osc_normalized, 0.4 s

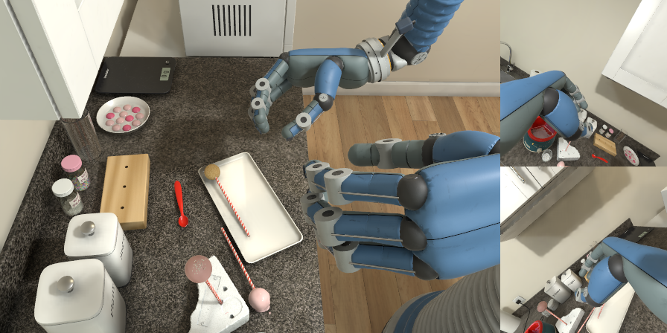R 714 -166 260, 51 78 -36, 84 -55 -1, 39, tips 27 42 197, 37 105 199, 7 108 199, -22 111 194. L 655 131 481, 59 -61 -52, -77 -63 -13, 45, tips 27 -39 198, 37 -109 200, 7 -111 199, -22 -112 194. Camera 756 445 862, 1 -64 -77, -100 -1 0

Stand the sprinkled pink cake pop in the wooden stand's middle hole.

[0.091, 0.387, -0.120, 0.079, -0.045, -0.043, 0.43, -0.003, -0.003, 0.000, 0.000, 0.013, 0.003, 0.000, -0.006, -0.003, 0.000, 0.000, 0.000, 0.000, 0.004, 0.000, 0.000, 0.000, 0.000, 0.41, -0.004, 0.026, 0.010, 0.000, -0.022, 0.003, -0.001, -0.001, 0.003, 0.000, 0.000, 0.000]
